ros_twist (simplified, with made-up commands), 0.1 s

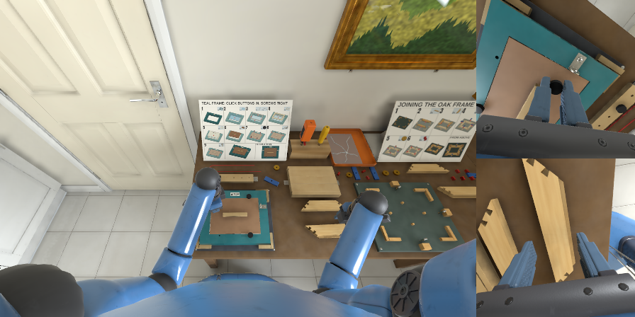R 344 -400 56, 0 0 -100, -100 -3 0, 60. L 413 92 79, 0 0 -100, 94 34 0, 18. Base. Head 0 55. Camera 103 0 856, 57 0 -82, 0 -100 0

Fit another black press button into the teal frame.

right_twist: {linear: {x: 0.000, y: 0.000, z: 0.000}, angular: {x: 0.00, y: 0.00, z: 0.00}}
right_gripper: {position: 0.060}
left_twist: {linear: {x: -0.219, y: -0.044, z: -0.002}, angular: {x: 0.00, y: 0.00, z: 0.00}}
left_gripper: {position: 0.000}
cmd_vel: {linear: {x: 0.000, y: 0.000}, angular: {z: 0.00}}
head: {pan: 0.00, tilt: 0.00}
